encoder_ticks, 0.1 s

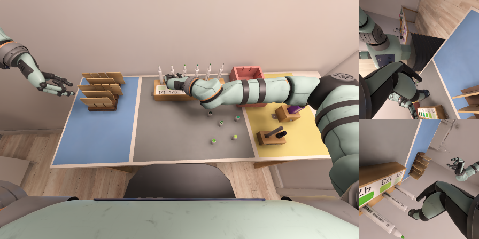R joints 69 44 -80 116 5 -46 17, 511 26 144, 93 12 -35, -14 99 -3, 15, tips 13 20 105, 13 59 105, 5 37 62. L joints 109 92 -122 93 -54 101 -17, 401 352 204, 25 -50 -83, 89 46 -1, 15, tips 13 -20 104, 12 -59 105, 6 -36 62. Torso joints 247. Base. Head 0 57. Camera 124 2 551, 43 0 -90, 0 -100 0
2832,2548,1139,3362,2108,1520,2243,15,13,20,105,13,59,105,5,37,62,3283,3093,658,3102,1432,3197,1851,15,13,-20,104,12,-59,105,6,-36,62,247,0,0,2048,2048,2699

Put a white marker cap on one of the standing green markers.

2860,2620,1124,3396,2071,1637,2194,15,13,20,105,12,59,105,5,37,62,3283,3093,658,3102,1432,3196,1851,14,13,-21,104,12,-59,105,5,-36,62,247,0,0,2048,2048,2699
